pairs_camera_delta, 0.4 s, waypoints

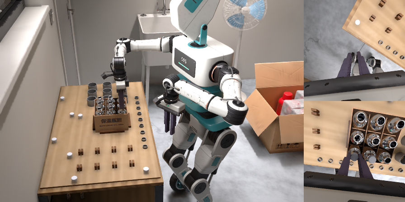R -167 24 1871, 1 86 52, -13 -51 85, 25. L 84 140 1589, 0 86 52, -75 -34 57, 20. Base. Camera 1145, 0 -86 -51

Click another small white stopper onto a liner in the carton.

R: position x=+0 y=+0 z=+0 rotation rx=+0.1 ry=+0.0 rz=+0.1 grip=+23 | L: position x=+0 y=+1 z=+0 rotation rx=+0.1 ry=+0.4 rz=+0.2 | base forward=+0 left=+0 turn_left=+0.0
